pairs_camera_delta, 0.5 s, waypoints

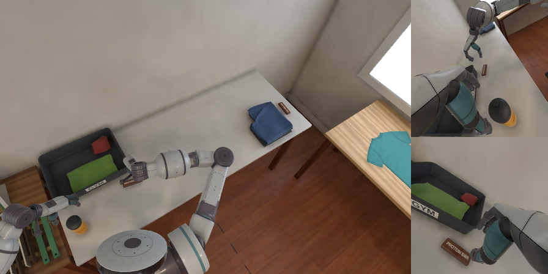R -429 194 1508, -13 49 86, -49 -79 37, 56, tips 21 20 153, 30 96 155, 6 96 154. L -685 372 1273, -8 53 84, -61 64 -46, 98, tips 21 2 153, 30 -117 155, 6 -117 154. Base. Camera 1546, 8 -54 -84

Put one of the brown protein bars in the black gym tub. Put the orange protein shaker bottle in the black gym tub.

R: position x=+8 y=+38 z=+29 rotation rx=+0.0 ry=+5.0 rz=+7.4 grip=+1 thumb thumb_x=+0 thumb_y=+0 thumb_z=+0 index index_x=+0 index_y=+0 index_z=+0 middle middle_x=+0 middle_y=+0 middle_z=+0 | L: position x=+10 y=+30 z=+6 rotation rx=+0.2 ry=-0.4 rz=-1.4 grip=-1 thumb thumb_x=+0 thumb_y=+0 thumb_z=+0 index index_x=+0 index_y=+0 index_z=+0 middle middle_x=+0 middle_y=+0 middle_z=+0 | base forward=+0 left=+0 turn_left=+0.0
